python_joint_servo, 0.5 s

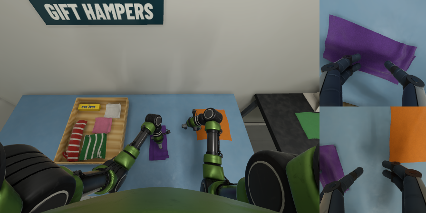R joints 10 -10 105 40 -97 83, 417 -206 140, 9 0 -100, 0 -100 0, 42, tips 0 -30 146, 12 29 146, -12 29 146. L joints -29 1 80 29 -107 50, 351 10 55, 3 -1 -100, -95 -32 -2, 52, tips 0 35 146, 12 -34 147, -12 -34 147. Torso joints 801. Base. Head 0 60. Camera 99 -1 989, 49 0 -87, 0 -100 0
right.servo_j([0.171, -0.166, 1.837, 0.704, -1.687, 1.442])
right.gripper.move(0.042)
right.move_thumb(0.000, -0.030, 0.146)
right.move_index(0.012, 0.029, 0.146)
right.move_middle(-0.012, 0.029, 0.146)
left.servo_j([-0.511, 0.022, 1.398, 0.515, -1.859, 0.865])
left.gripper.move(0.052)
left.move_thumb(0.000, 0.035, 0.146)
left.move_index(0.012, -0.034, 0.147)
left.move_middle(-0.012, -0.034, 0.147)
torso.move(0.801)
base.move(0.000, 0.000, 0.000)
head.move(-0.001, 1.052)

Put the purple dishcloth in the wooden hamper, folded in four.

right.servo_j([0.169, -0.166, 1.839, 0.701, -1.689, 1.446])
right.move_thumb(0.000, -0.029, 0.146)
right.move_index(0.012, 0.028, 0.146)
left.servo_j([-0.543, 0.101, 1.254, 0.372, -1.926, 0.599])
left.gripper.move(0.055)
left.move_thumb(0.000, 0.036, 0.146)
left.move_index(0.012, -0.035, 0.147)
left.move_middle(-0.012, -0.035, 0.147)
head.move(-0.002, 1.051)
